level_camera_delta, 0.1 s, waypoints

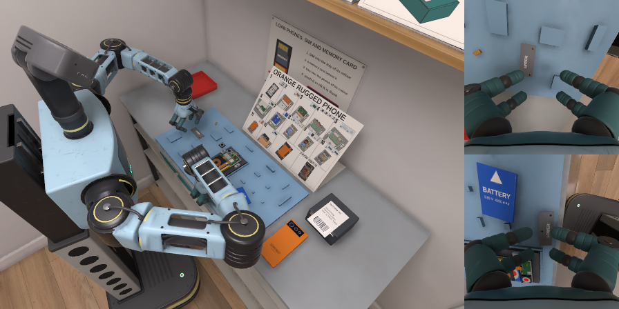R -62 860 510, 17 98 5, -77 16 -62, 21, tips 19 -19 109, 19 19 109, -19 19 109, -19 -19 109. L -177 829 820, 0 100 -1, -68 0 -74, 46, tips 19 32 116, 19 -31 115, -19 -30 115, -19 31 115. Base. Camera 900, 0 78 63, 100 -1 0

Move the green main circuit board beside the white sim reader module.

R539478489500500500501t500500500i500500500m500500500r500500500 L550503465500456497506t500503501i500496502m500496502r500504502 B500501500
